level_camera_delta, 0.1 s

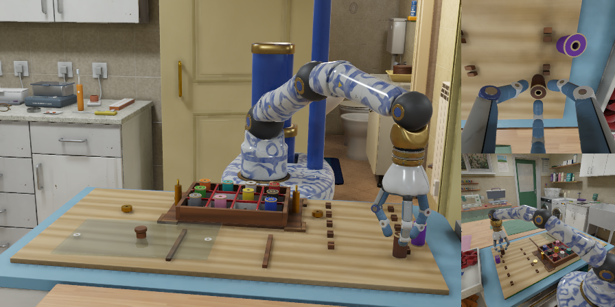R 346 438 1057, 1 100 1, 78 0 -63, 37, tips 0 -27 146, 23 13 146, -23 13 146. Base. Camera 501, 0 25 97, 100 -1 0

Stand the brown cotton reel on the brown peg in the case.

R500502500500500500486t500506500i496498500m504497500
